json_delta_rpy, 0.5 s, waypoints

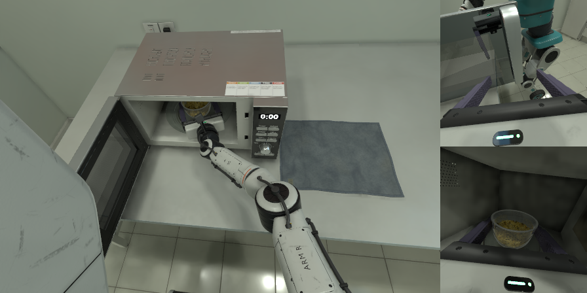R 774 97 120, 92 38 -14, 38 -93 0, 108. L 268 410 147, -20 -84 -50, -97 23 0, 128. Camera 164 -118 741, 55 13 -83, 11 -99 -9

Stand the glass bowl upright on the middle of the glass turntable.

{"right": {"position": {"x": 2.2, "y": -1.7, "z": -10.0}, "rotation": {"roll": -0.1, "pitch": -0.1, "yaw": -0.1}, "grip": 0.78}, "left": {"position": {"x": -0.7, "y": -0.4, "z": -0.2}, "rotation": {"roll": 0.0, "pitch": 0.0, "yaw": -0.2}}}
